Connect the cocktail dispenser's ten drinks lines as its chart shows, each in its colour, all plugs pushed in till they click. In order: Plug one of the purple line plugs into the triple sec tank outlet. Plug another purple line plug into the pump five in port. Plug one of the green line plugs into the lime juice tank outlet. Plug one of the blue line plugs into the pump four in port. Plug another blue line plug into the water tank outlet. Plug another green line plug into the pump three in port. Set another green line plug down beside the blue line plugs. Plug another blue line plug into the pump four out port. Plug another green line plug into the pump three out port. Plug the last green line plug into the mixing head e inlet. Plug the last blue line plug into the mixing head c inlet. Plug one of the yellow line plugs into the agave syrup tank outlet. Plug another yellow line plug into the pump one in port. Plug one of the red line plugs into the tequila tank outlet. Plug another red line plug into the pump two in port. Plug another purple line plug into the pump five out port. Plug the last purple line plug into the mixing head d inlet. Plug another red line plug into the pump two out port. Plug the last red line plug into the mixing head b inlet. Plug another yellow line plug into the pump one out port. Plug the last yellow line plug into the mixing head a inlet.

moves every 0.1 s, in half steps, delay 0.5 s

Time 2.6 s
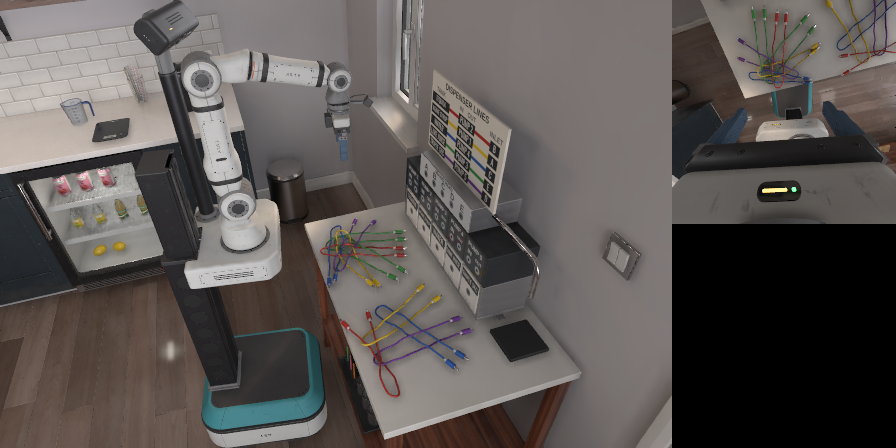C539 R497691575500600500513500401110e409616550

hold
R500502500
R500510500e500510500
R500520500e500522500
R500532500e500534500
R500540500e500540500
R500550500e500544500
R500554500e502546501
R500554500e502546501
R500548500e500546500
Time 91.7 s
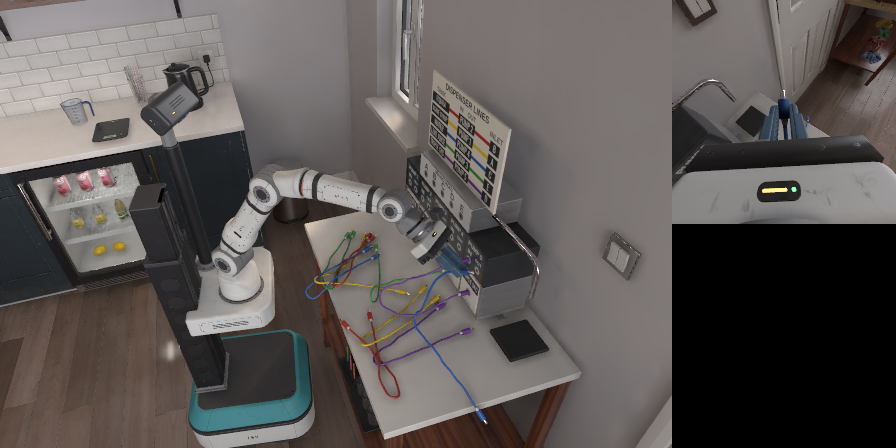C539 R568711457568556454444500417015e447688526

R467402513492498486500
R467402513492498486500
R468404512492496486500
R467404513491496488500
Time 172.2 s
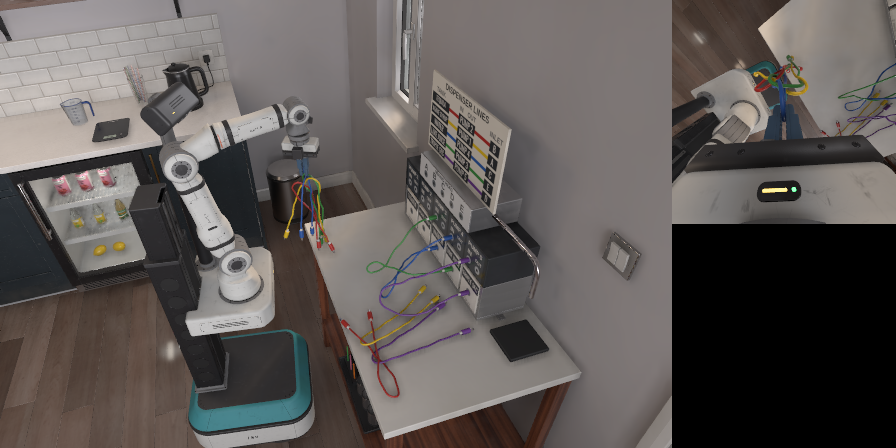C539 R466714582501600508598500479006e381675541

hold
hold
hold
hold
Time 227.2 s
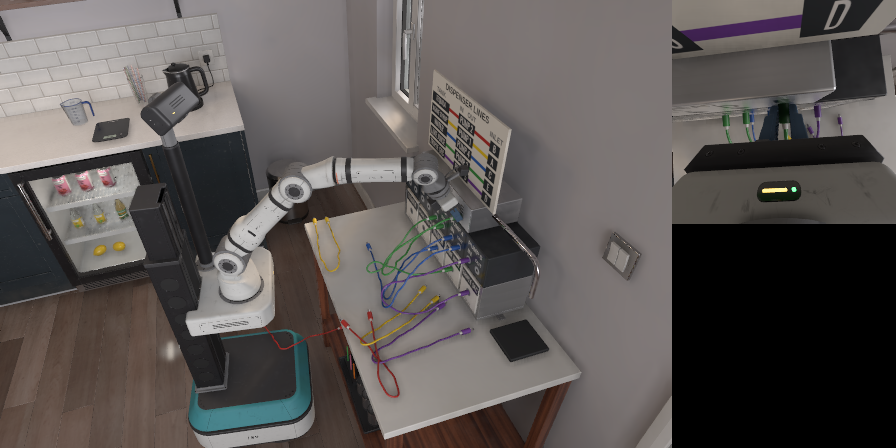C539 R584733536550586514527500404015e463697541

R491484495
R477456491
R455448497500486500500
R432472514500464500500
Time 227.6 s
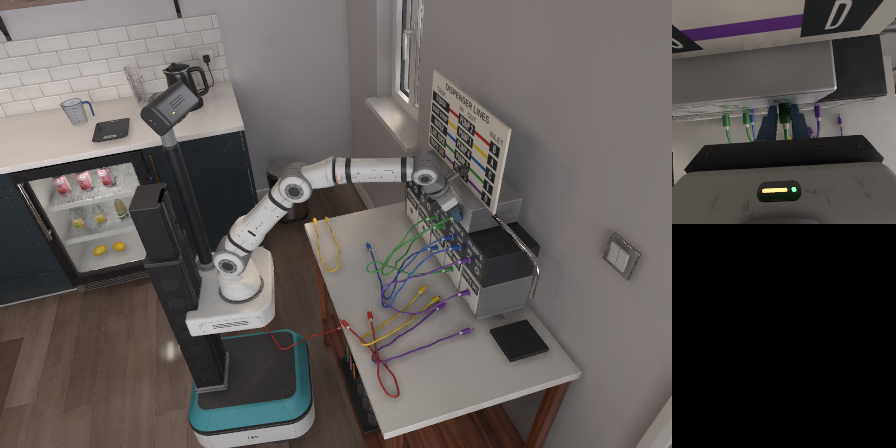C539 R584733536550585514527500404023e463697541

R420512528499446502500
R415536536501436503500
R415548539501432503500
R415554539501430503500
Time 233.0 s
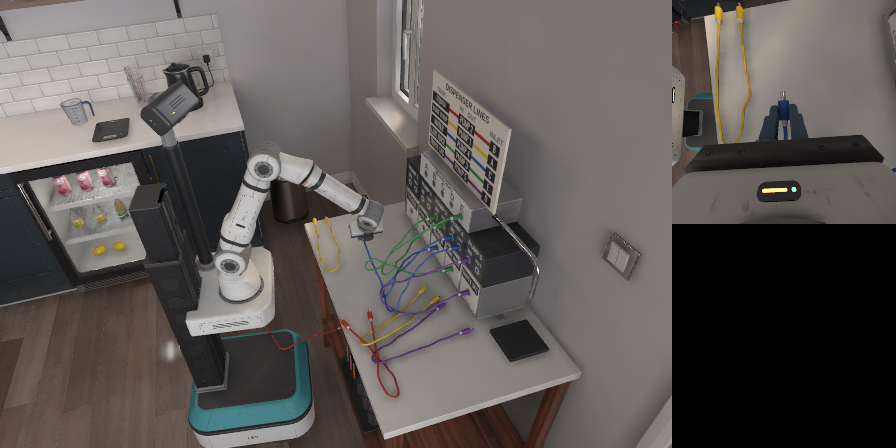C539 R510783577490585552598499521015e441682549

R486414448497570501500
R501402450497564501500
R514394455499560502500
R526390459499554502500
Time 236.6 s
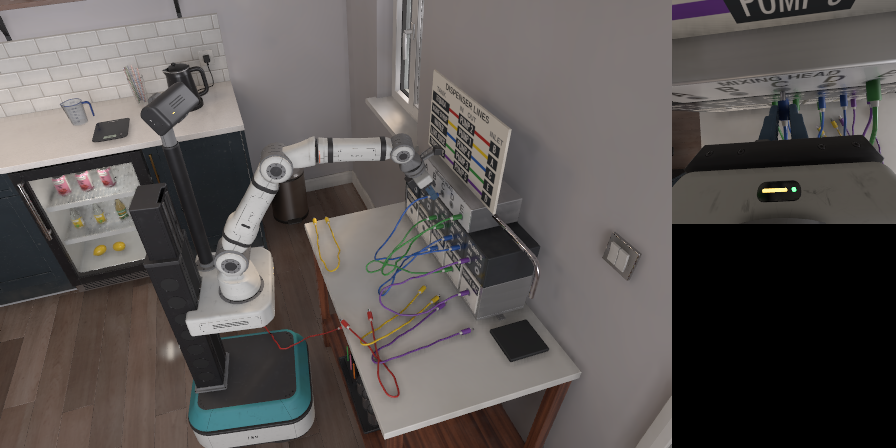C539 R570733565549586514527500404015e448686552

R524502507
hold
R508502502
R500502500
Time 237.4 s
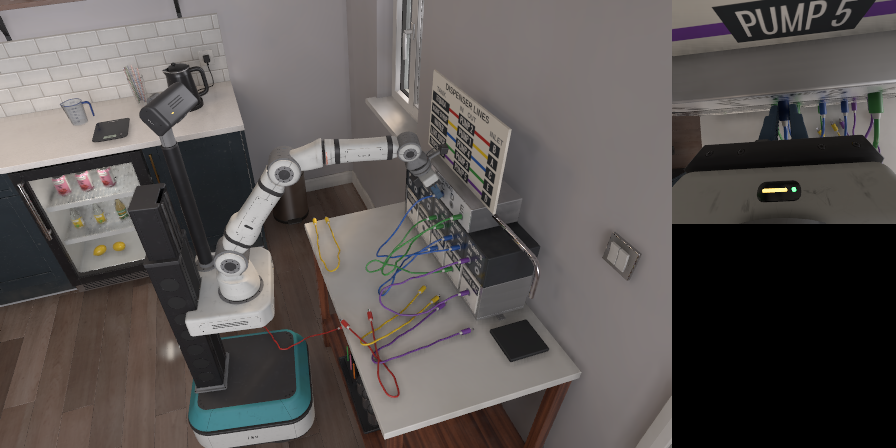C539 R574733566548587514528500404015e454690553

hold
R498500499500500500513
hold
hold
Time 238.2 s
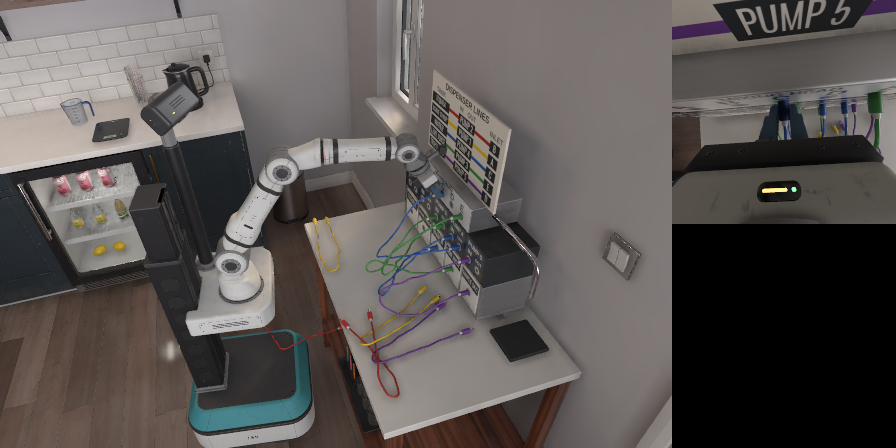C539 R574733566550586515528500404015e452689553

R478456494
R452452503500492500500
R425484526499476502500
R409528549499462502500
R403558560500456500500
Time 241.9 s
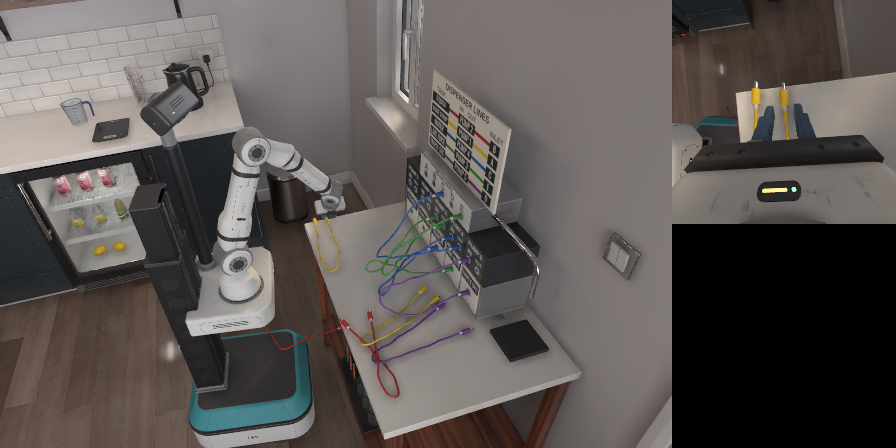C539 R478798626487585550597500525028e429679565

R500500500
hold
hold
R500500500500500500472
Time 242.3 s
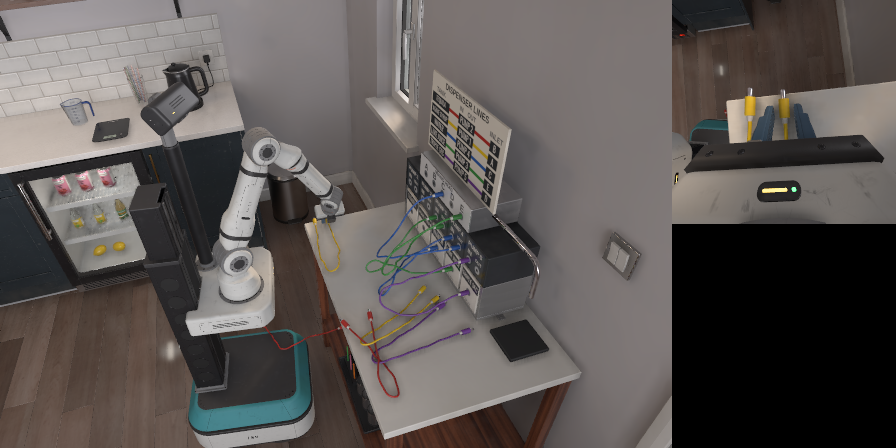C539 R477805631487585551597500525028e435682571

hold
hold
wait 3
R502484492
R509456477500502500500
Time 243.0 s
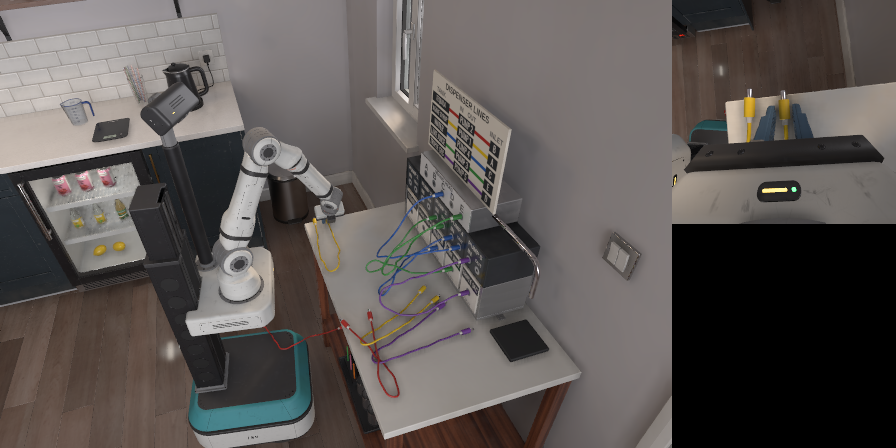C539 R477806631487585551597500525019e435683571

R519424472503508499500
R530404476504516500500
R542396492504526500500
R551392504506534501500
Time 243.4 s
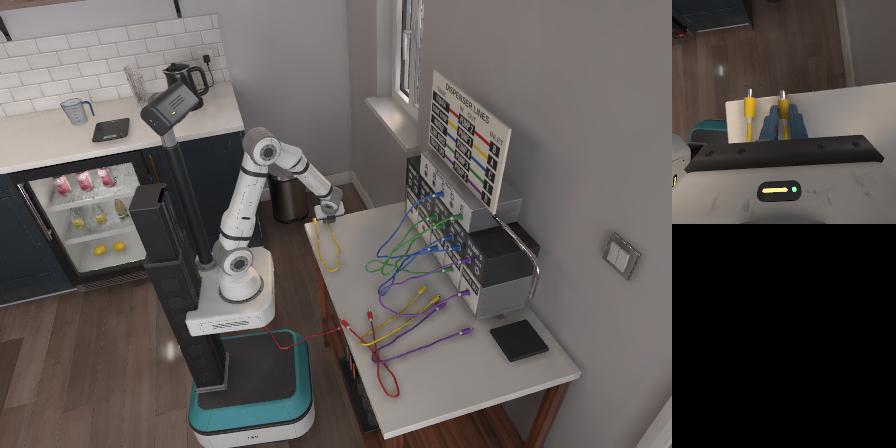C539 R477806631487585551597500525015e435683571

R555394513506540501500
R557394514509540501500
R557394514510540499500
R555392513510540499500
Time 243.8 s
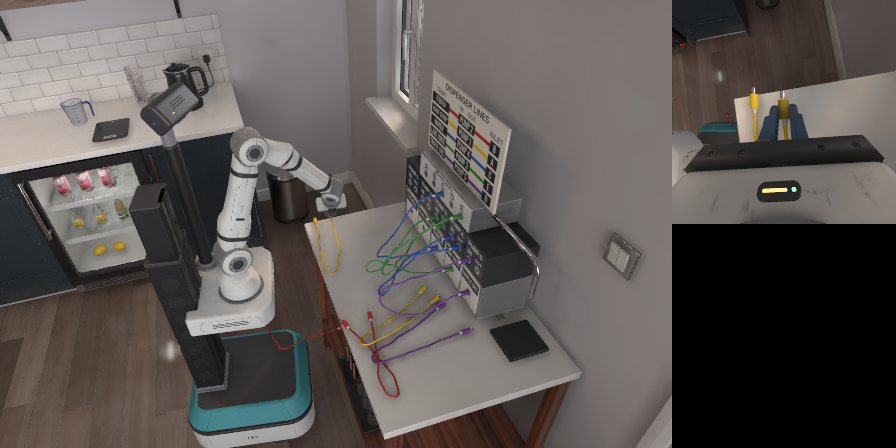C539 R481790626491584554598500518015e427679564

R551392511508538498500
R549390507509536496500
R545388505509534496500
R543388502512532495500
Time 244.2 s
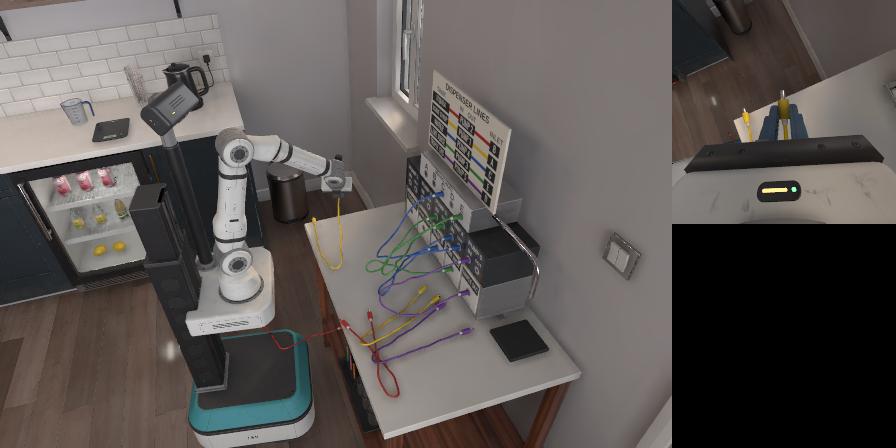C539 R492769628505581558600500491015e418675559

R538386501512530495500
R536386498513528494500
R533384496511524493500
R529384494512522491500
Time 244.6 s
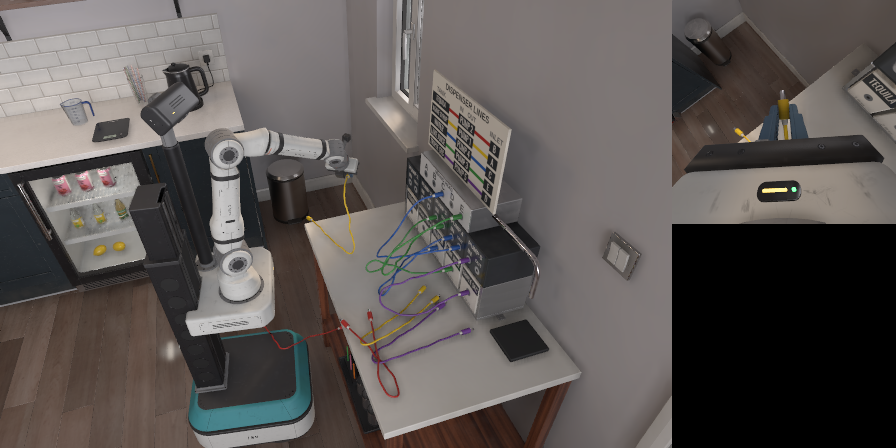C539 R503747630522577560594500466015e411674555

R526382492512522491500
R524382491512520491500
R522380490513520489500
R525382489513520489500
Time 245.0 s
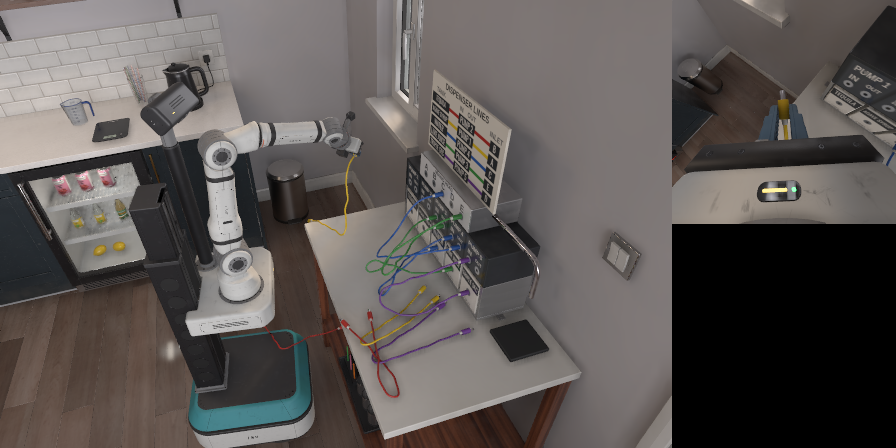C539 R510724630537571560585500448015e406673553

R526382492511520488500
R530382496511520488500
R534382501510520487500
R536380505510520487500
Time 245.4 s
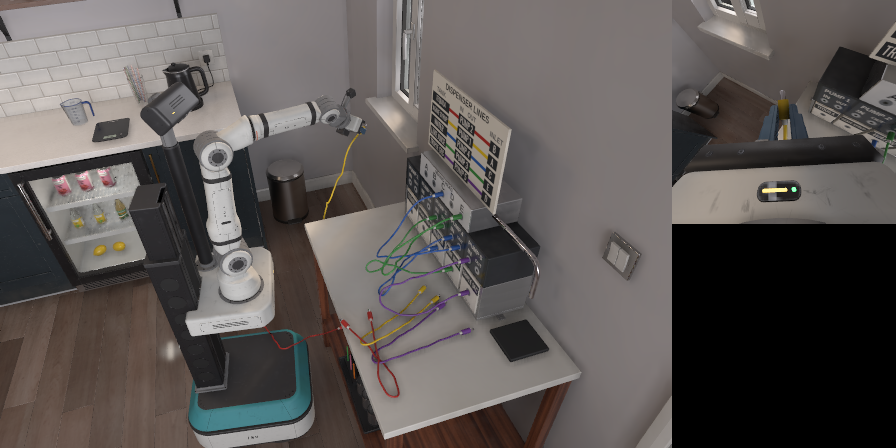C539 R515701628549564559577500436015e404673552

R538382510510520487500
R539384513512518486500
R534388513513518482500
R529396514515516478500
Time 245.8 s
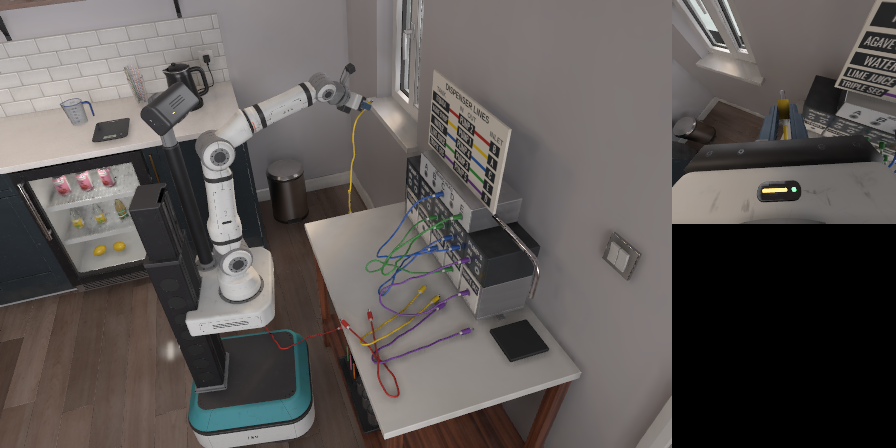C539 R520677626562555556567500426015e405673552

R522422515514512476500
R515460513513504477500
R508512509507498488500
R499562506498496503500
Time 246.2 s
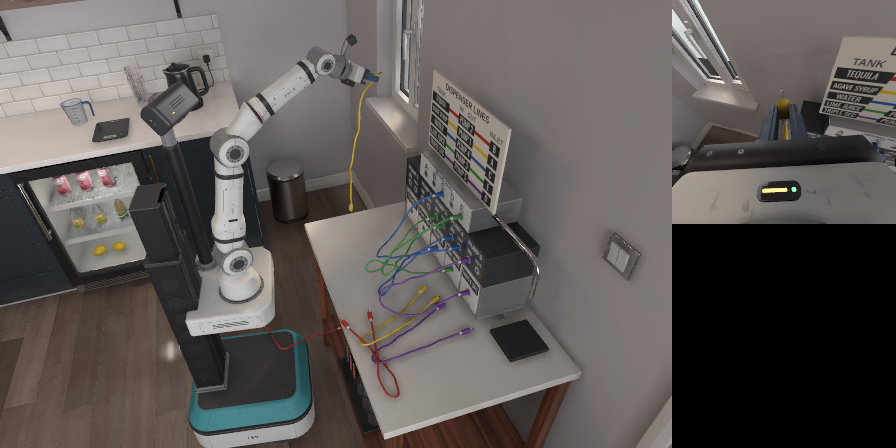C539 R528653628573545551557500418015e414675558

R494594503488496521500
R488602500480496530500
R482602494478498534500
R476602489480500530500
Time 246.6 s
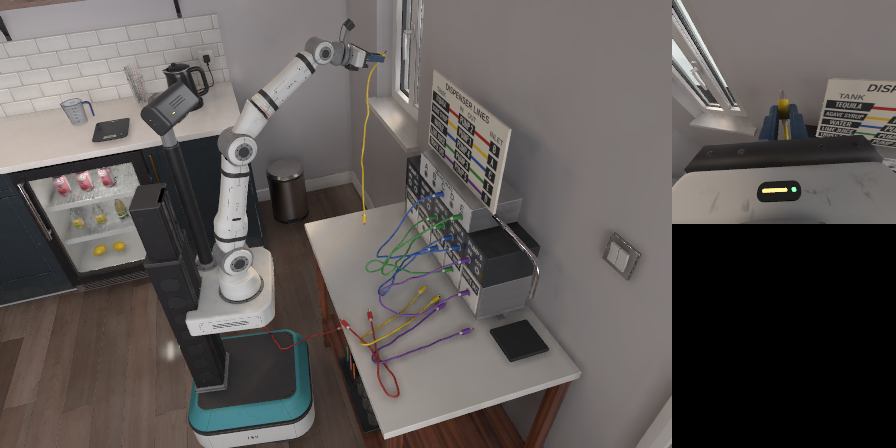C539 R532641631582529549551500414015e419676562

R469602482485504526500
R462600474487506523500
R459602467490506517500
R455602462490508513500
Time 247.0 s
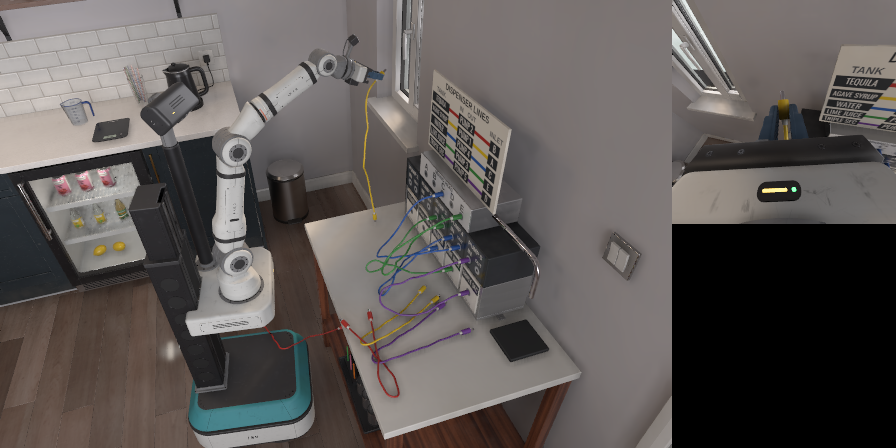C539 R531658631576544548554500416015e416675560

R455604458494508510500
R459604455495510509500
R469606454495510509500
R480606454495510509500
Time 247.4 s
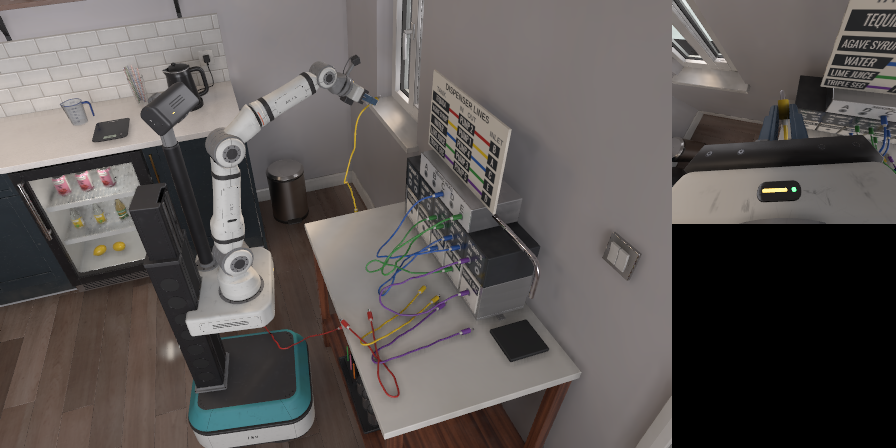C539 R524679627568561541551500414015e411674557

R494608455494510510500
R509608452494512510500
R525604452496512511500
R537600452496510511500
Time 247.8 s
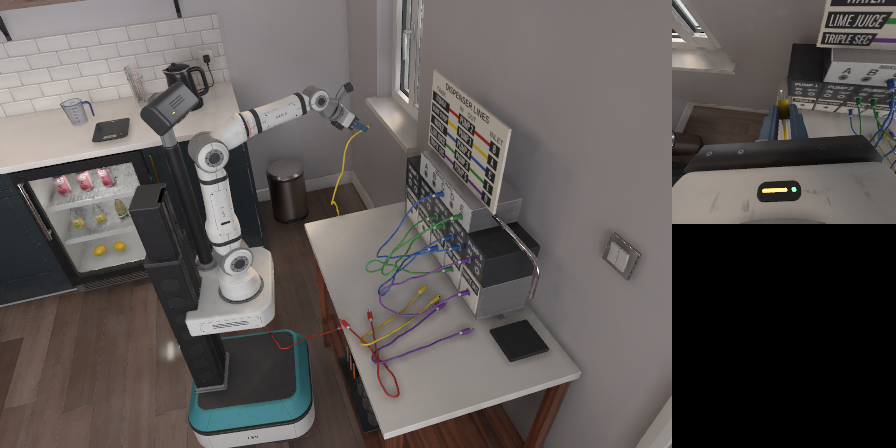C539 R516700619566567534546500411015e400673550

R548598453495510513500
R554594455495510513500
R561590454496510511500
R565586452496510511500
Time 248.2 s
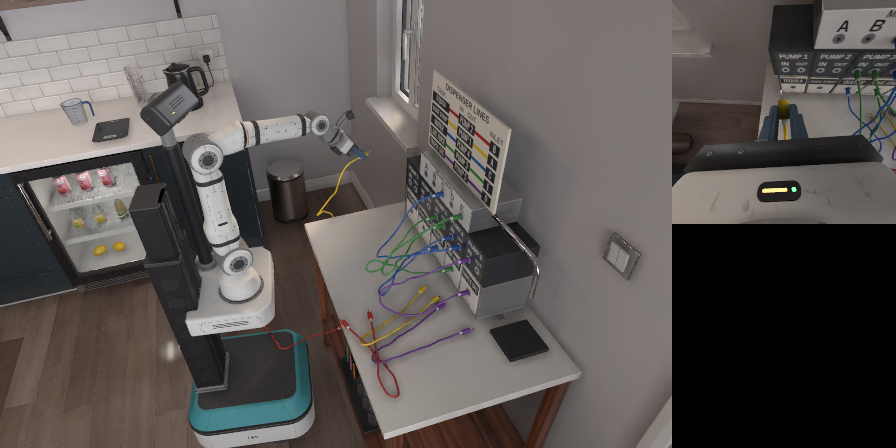C539 R516722610564572527539500408015e397673548

R567574448495508513500
R572556442494506515500
R570554450495504513500
R563574471497502510500
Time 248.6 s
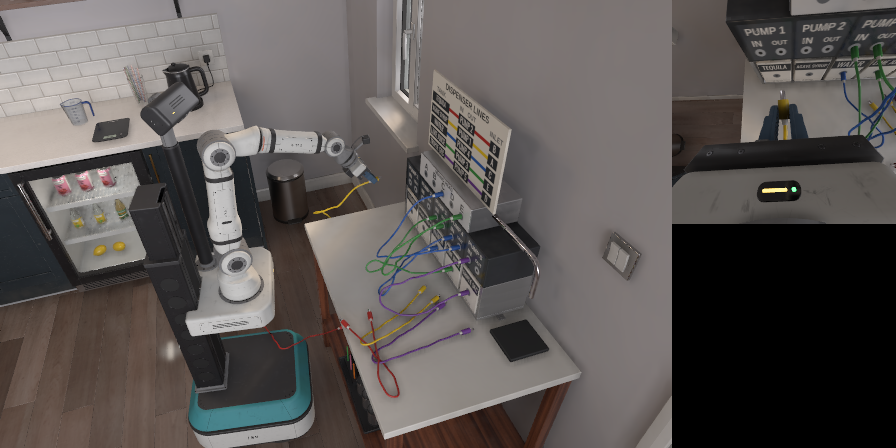C539 R525741601559578521533501406015e406673552

R550598494
R541608505
R536608509
R535606511
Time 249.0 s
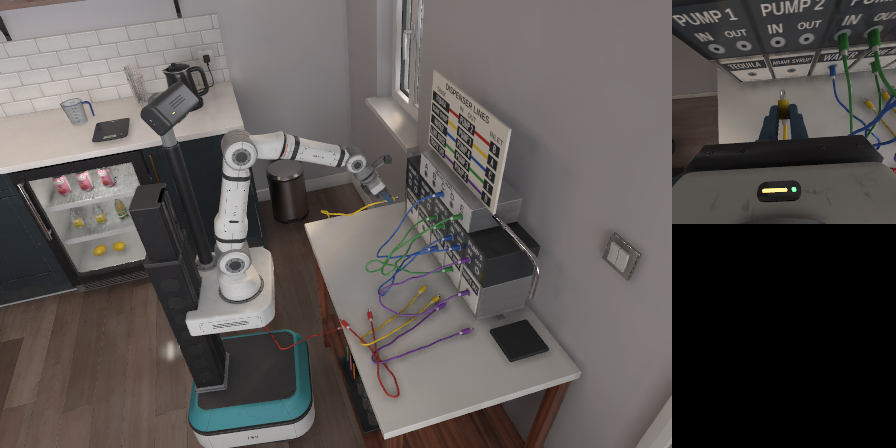C539 R539755590552584515528500404015e421676556

R540590514
R545562514
R539534513
R522514506
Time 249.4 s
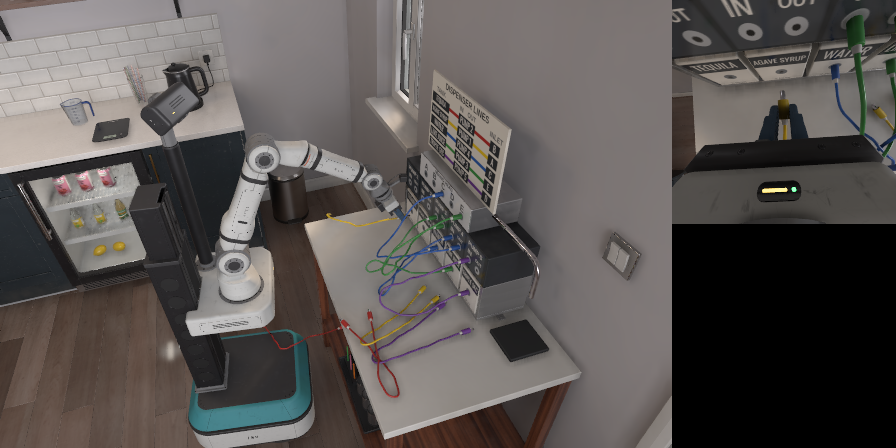C539 R549774588549586514527500404015e437681559

R508502502
hold
hold
hold
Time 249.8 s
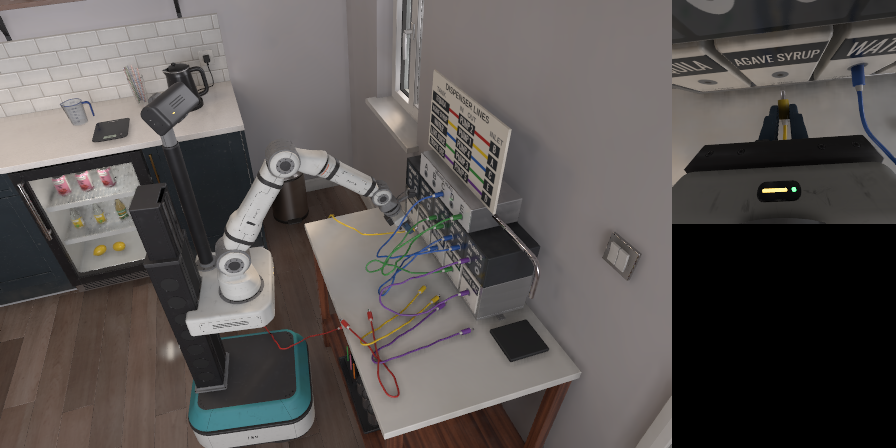C539 R558790591549586514527500404015e451689563

hold
hold
hold
hold
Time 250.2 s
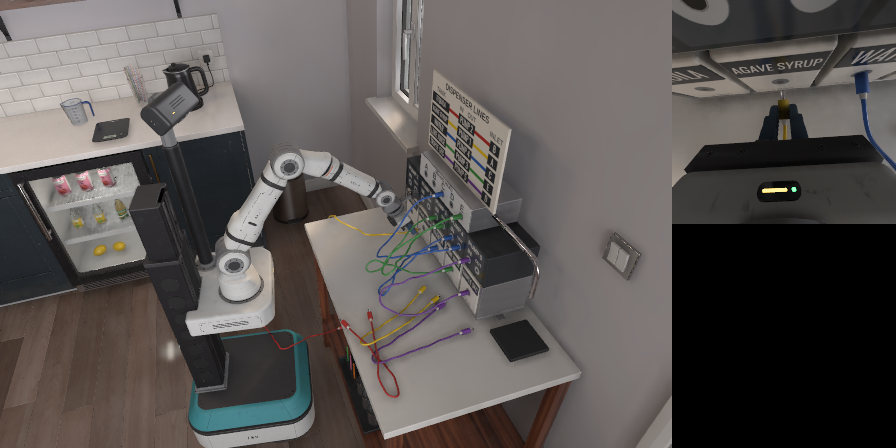C539 R560791591550586514527500404015e454691564

hold
hold
hold
R505498503
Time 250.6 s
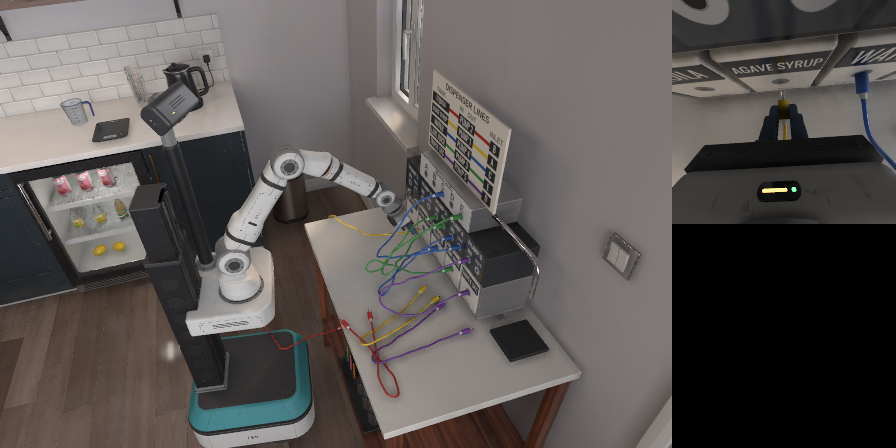C539 R560791591550586514527500404015e454691564

R512496507
R517498507
R515500506
R514504504
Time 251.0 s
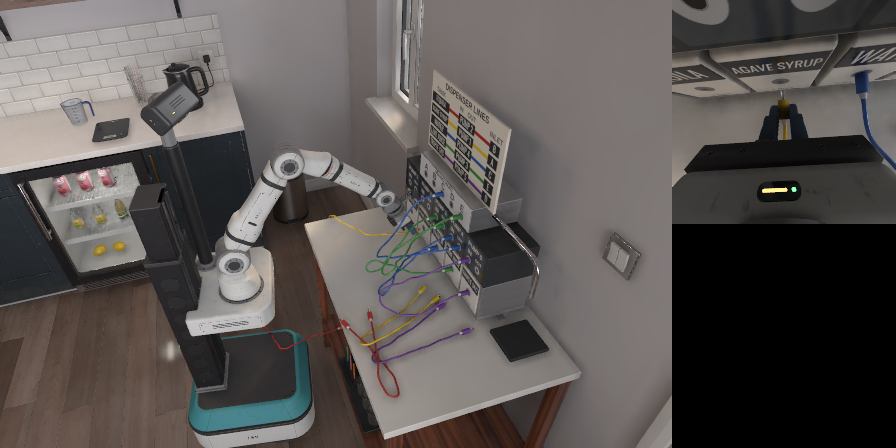C539 R560791591550586514527500404015e454691564

R514504504
R518502506
R522500506
R526500508
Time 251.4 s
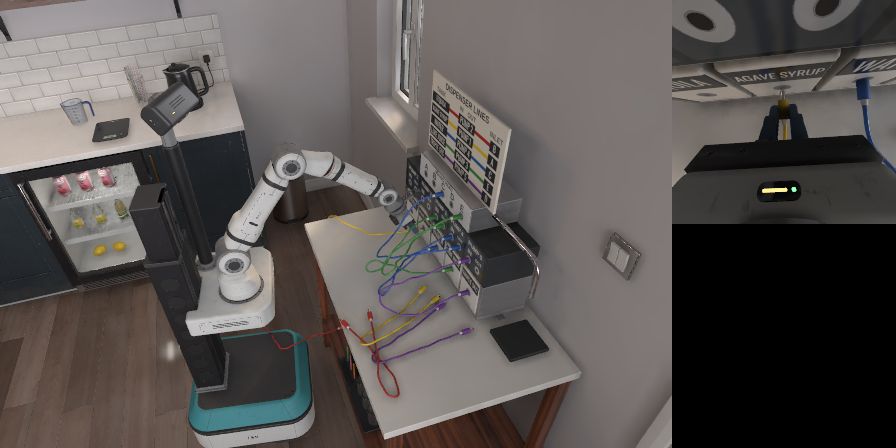C539 R562791592550586514527500404015e455692564

R527500506
R527500506
R516500505
R508500502
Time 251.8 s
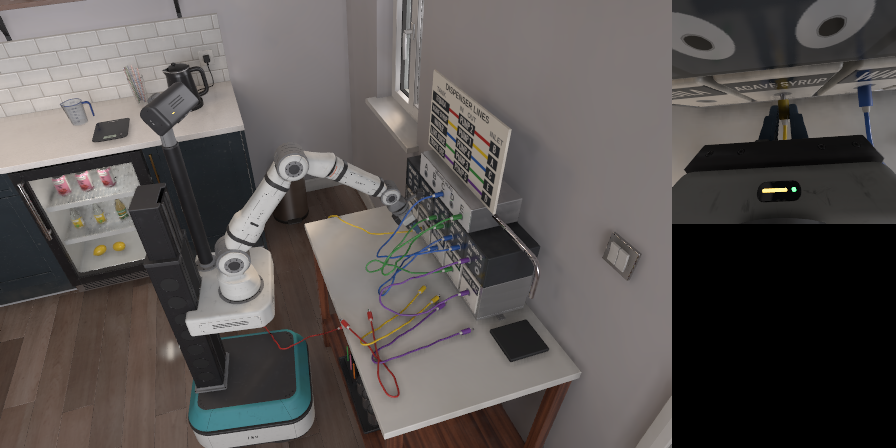C539 R564792593549586514527500404015e458694565

R500500500
R498500499
hold
hold
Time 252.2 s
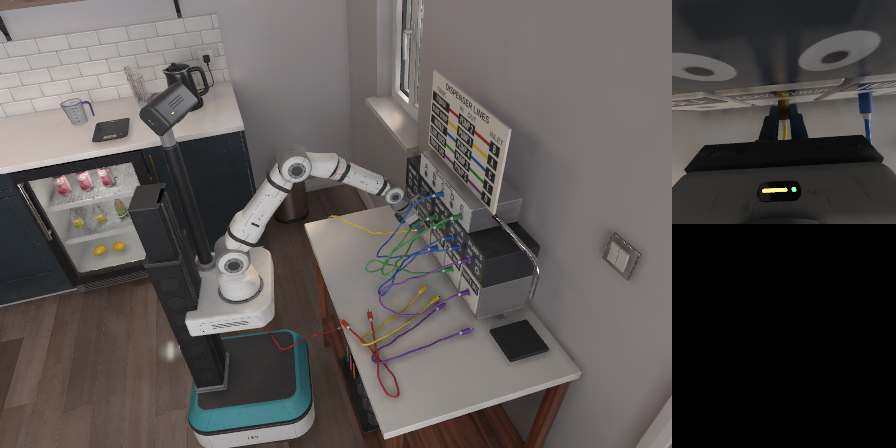C539 R566791594548587514528500404015e460695565

hold
hold
R498498499
R497498498
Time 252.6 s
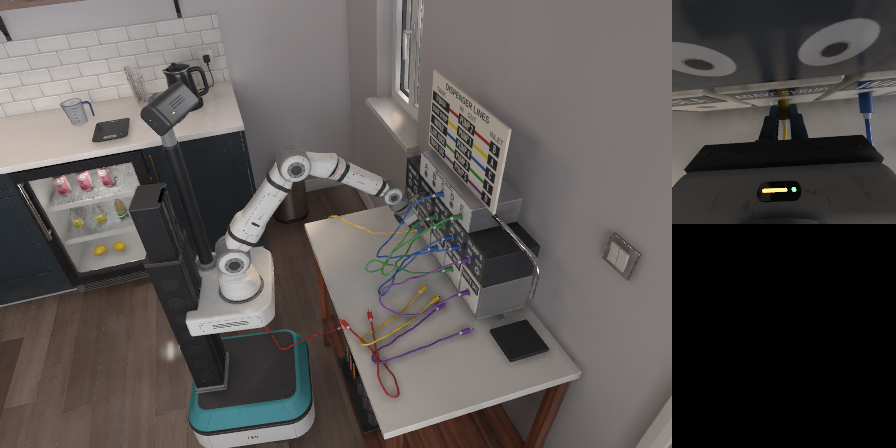C539 R566792594550586514528500404015e459695565

hold
hold
R498498499
hold
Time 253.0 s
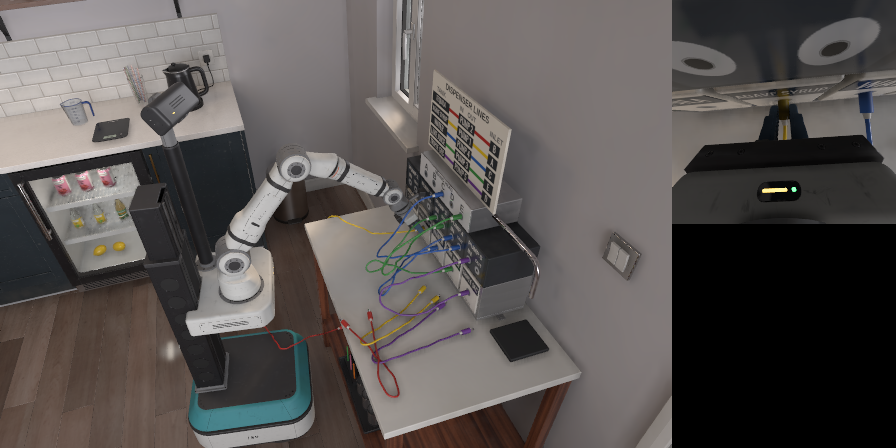C539 R566792594550586514528500404015e459695565

hold
hold
hold
hold
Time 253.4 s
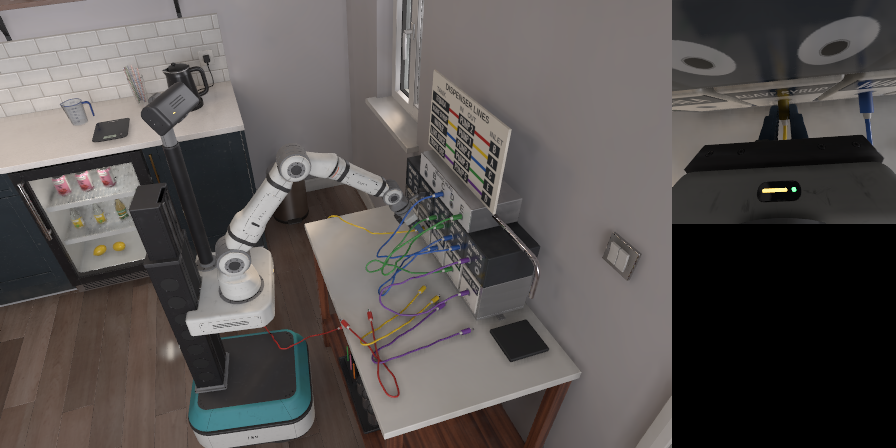C539 R566792594550585515528500404015e459695565

hold
hold
R500500500500500500513
hold
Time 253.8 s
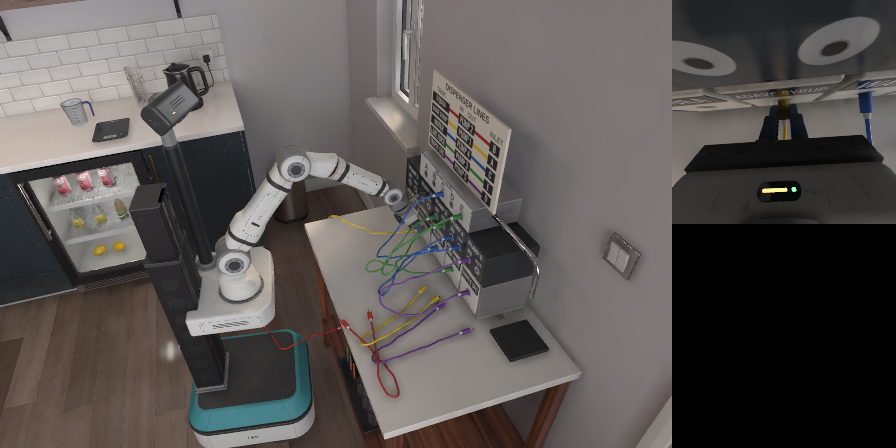C539 R566792594550586514528500404015e459695565

hold
hold
R496492500
R482468494
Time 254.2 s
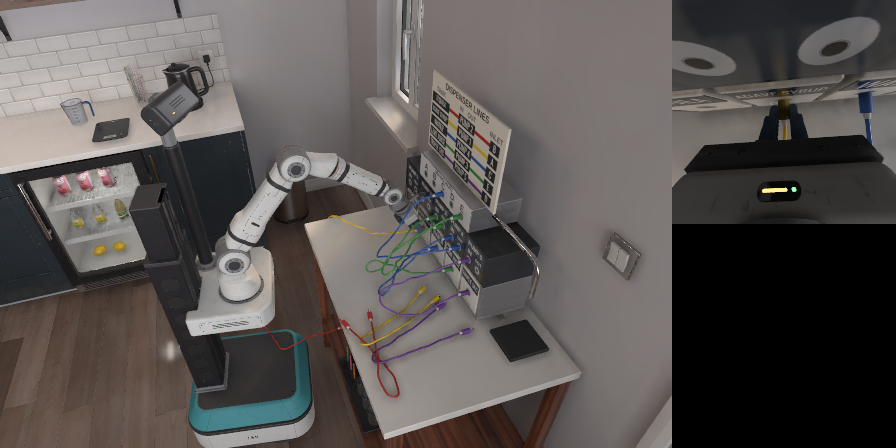C539 R566792594550586514528500404015e459695565

R463442492
R435430497
R413432507
R396440516
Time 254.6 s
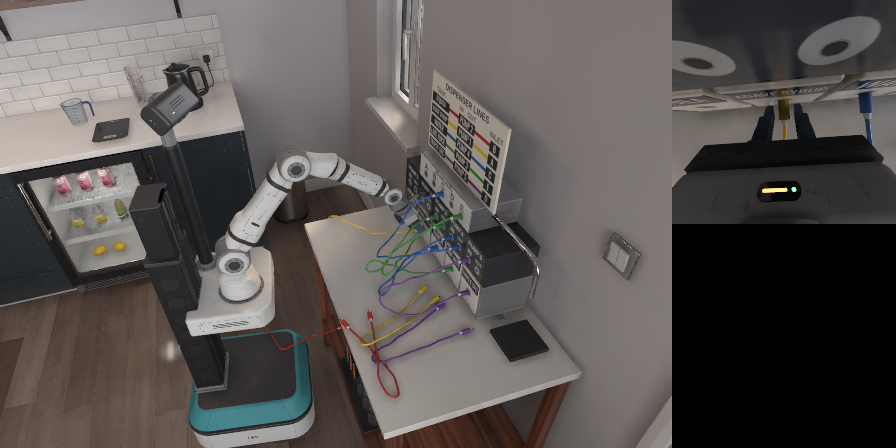C539 R566792594550586514528500404028e459695565

R390446522499494502500
R390462531497476505500
R394480540496458511500
R407498546495444513500
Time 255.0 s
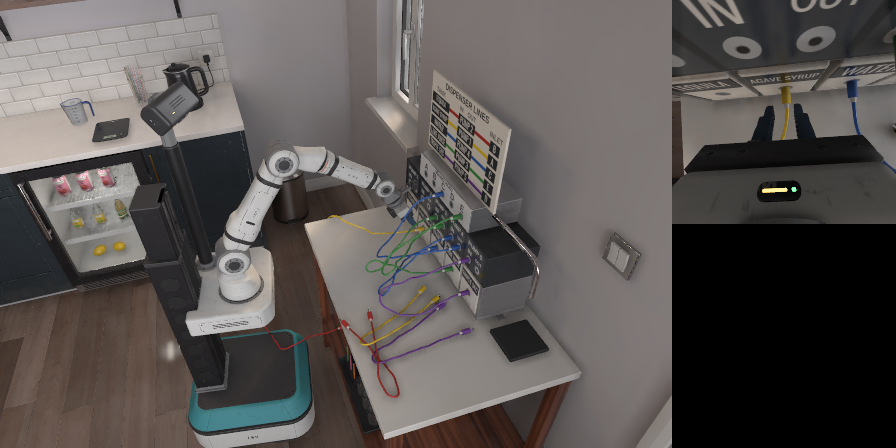C539 R557781593550585515527500404028e450689563

R423512546492436514500
R436520544490434513500
R443522543490434513500
R444522542490434510500
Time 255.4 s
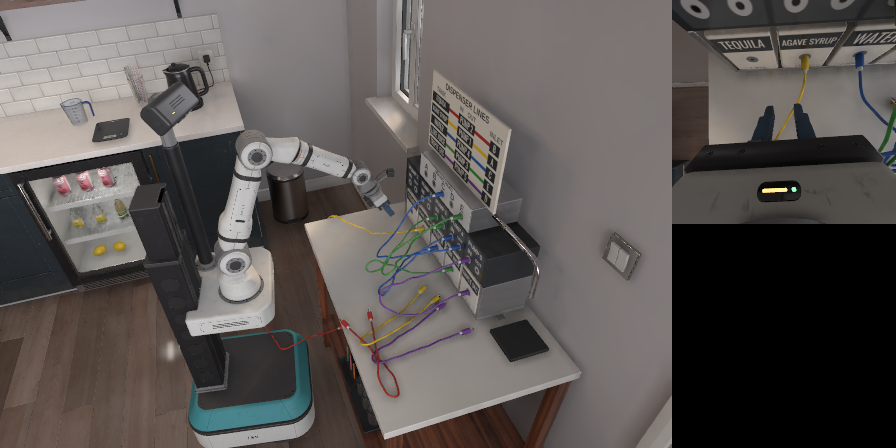C539 R536771598547586518537500407028e431679561

R445522540489434507500
R443522539487434506500
R444522537487434506500
R445522535485434505500
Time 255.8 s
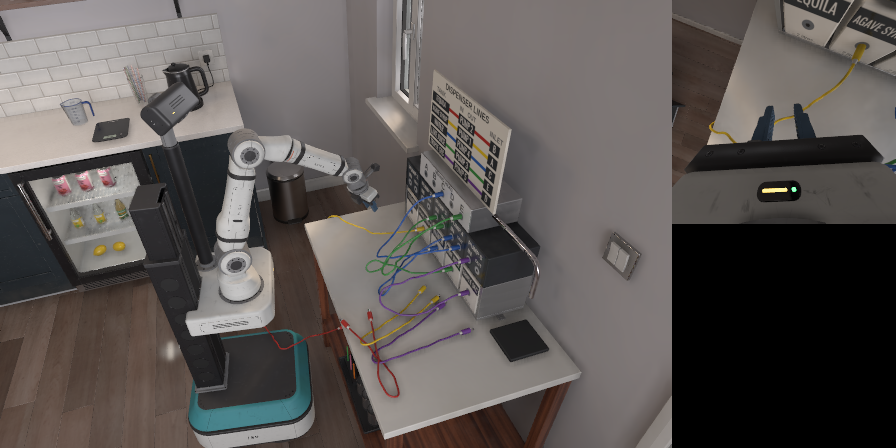C539 R520774607529591529572499430028e426677560

R448522535486436504500
R448522535487436499500
R448522535487436499500
R448520535486436496500
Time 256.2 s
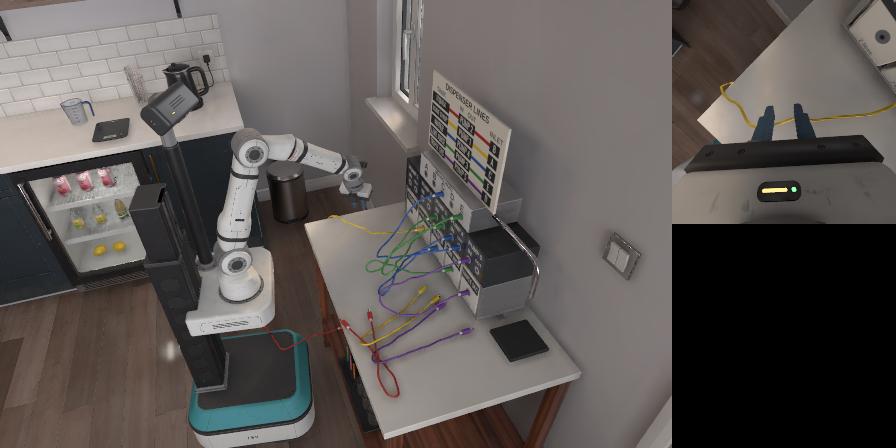C539 R509778615510595530595499469028e428678563

R451520534487436495500
R453520530487438495500
R458518529490444494500
R467514525491454495500
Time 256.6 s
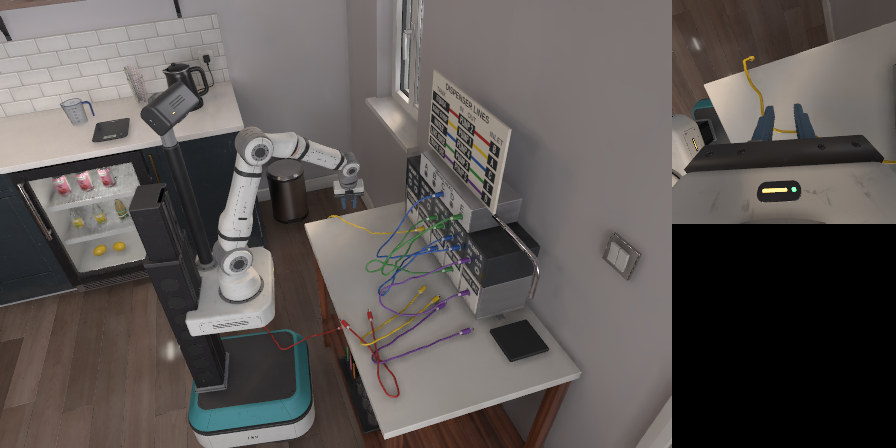C539 R499783622497597522599500514028e430680567

R474510517496466495500
R485506510497480498500
hold
R499500502500498500500
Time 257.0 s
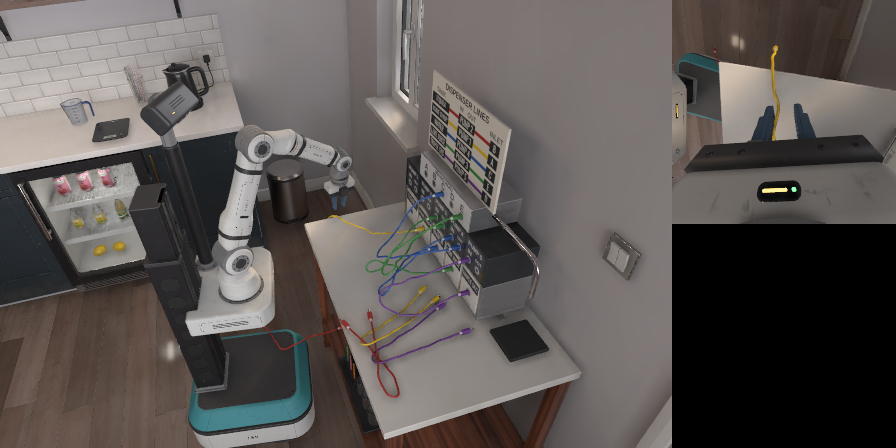C539 R489787629493599510584500555028e430681573

hold
hold
hold
R495530504
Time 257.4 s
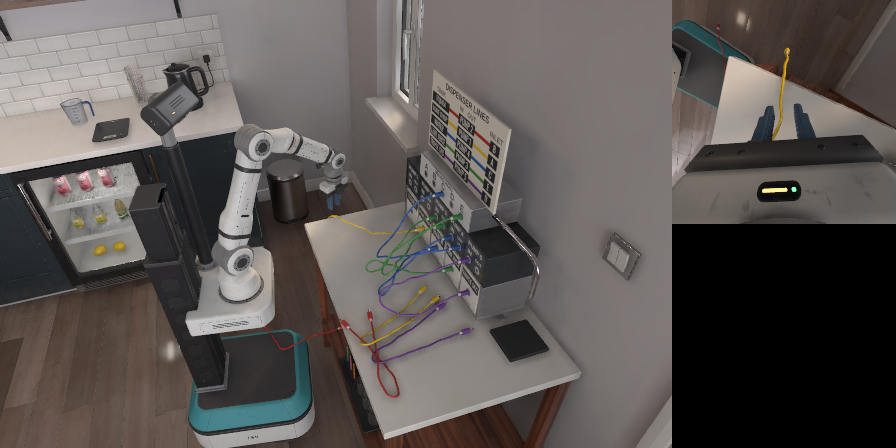C539 R484789632494600505570501571028e429682576

R490558506
R487572506
R490564506
R493552505
R496540502
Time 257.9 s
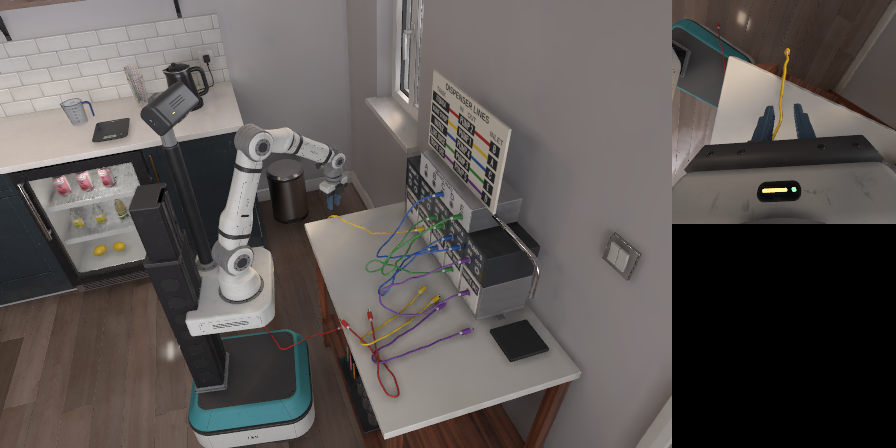C539 R484789632494600506570500571028e429682576

R497522501
hold
R500500500
hold
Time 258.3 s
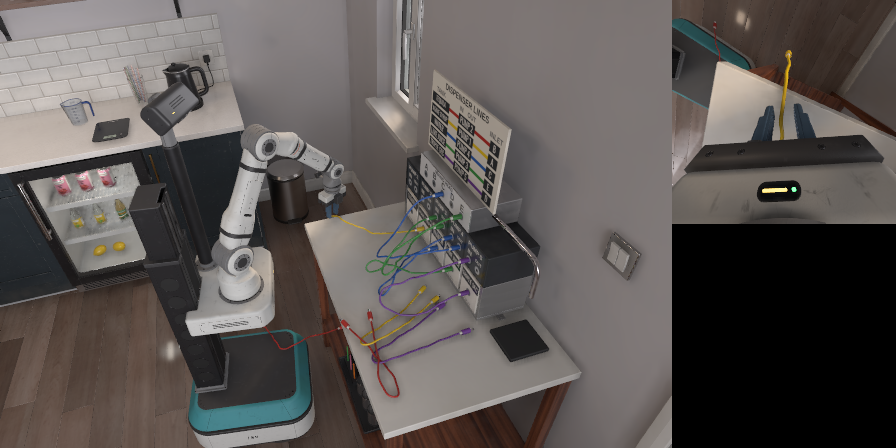C539 R482802634494600505570500571028e432684581

hold
hold
R500500500501498498472
hold
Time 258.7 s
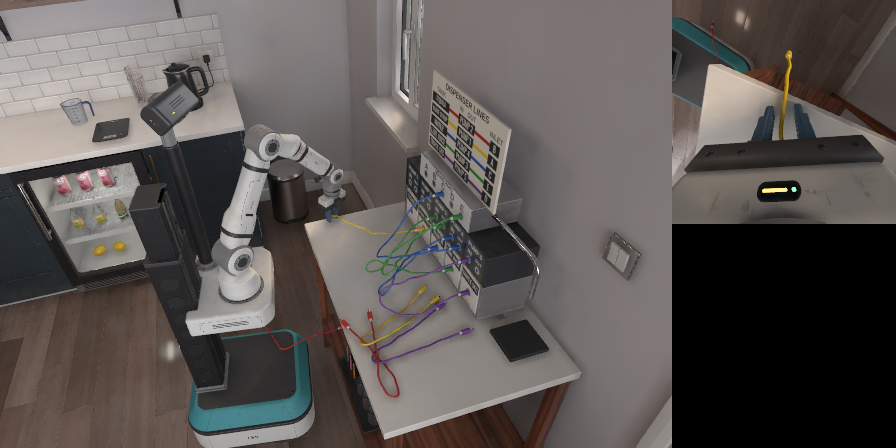C539 R482806634494600505570500571028e434686583

R500500500500500500500
hold
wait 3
R498500499
hold
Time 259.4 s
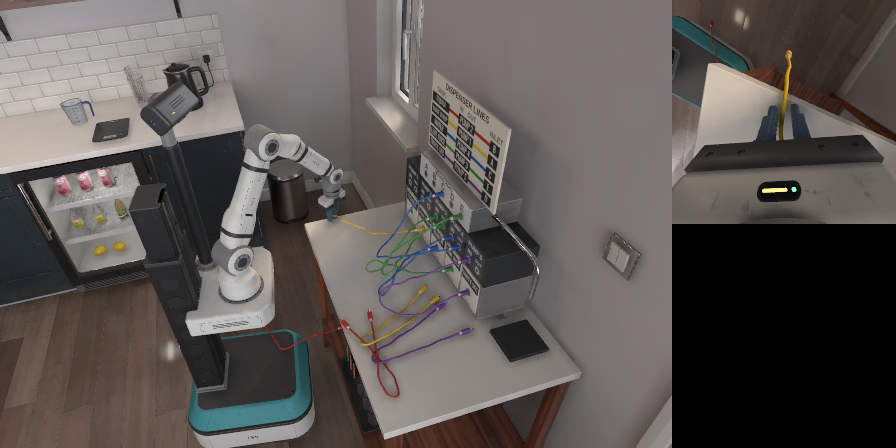C539 R482806634495600506570500572015e434686583

hold
hold
hold
R496468507
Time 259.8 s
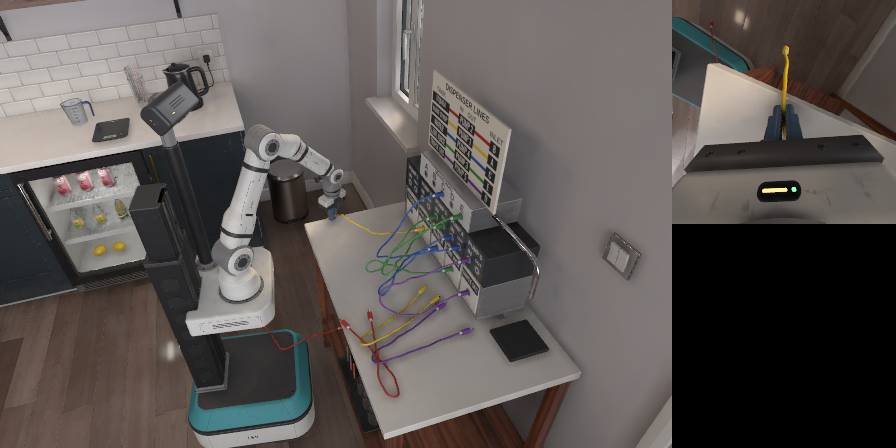C539 R482806634494600506570500572005e434686583

R493436517500502500500
R491410525
R491406525500504500500
R494402522501508503500
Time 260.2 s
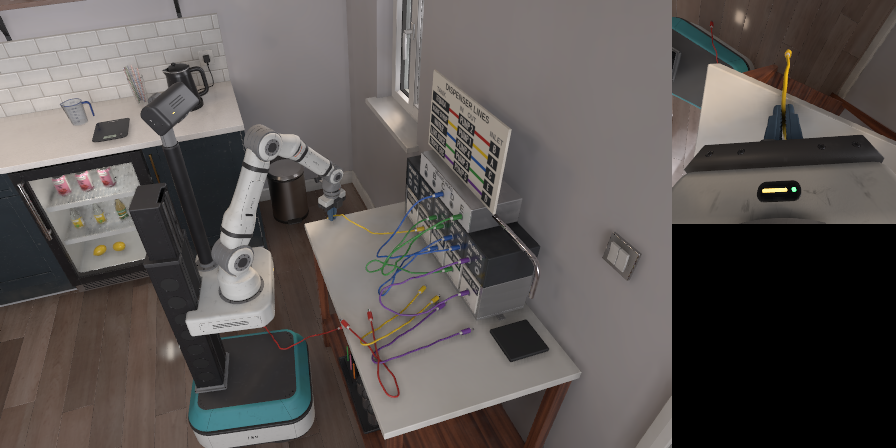C539 R482806634494600506570500572005e434686583

R498400515502514504500
R506400506506520506500
R512402495508526507500
R517408487509532508500
